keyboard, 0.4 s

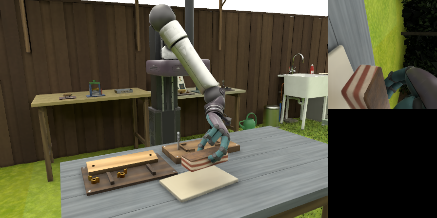R 127 304 710, -60 71 -37, 52 0 -85, 47, tips 16 15 124, 24 77 125, 6 77 125, -10 40 59, -21 40 53. Base. Camera 397, 0 21 98, 100 2 0

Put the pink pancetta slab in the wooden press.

> d7 r45 w68 e3 x15 ring 0 1 -1 little -1 1 -2
